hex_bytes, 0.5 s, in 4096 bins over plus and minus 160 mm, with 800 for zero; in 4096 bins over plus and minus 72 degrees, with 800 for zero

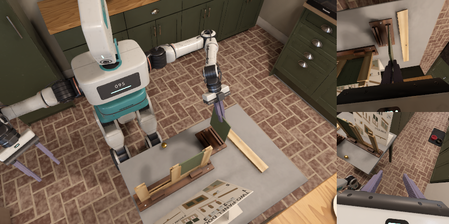R -488 819 285, 44 84 -32, -62 2 -79, 74. L 257 943 588, 29 84 -46, 87 -3 49, 5. Base. Camera 1171, -2 83 56, 100 2 0

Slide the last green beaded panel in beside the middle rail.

8008008008008008006B07857A774E8117F8848FEF800800800
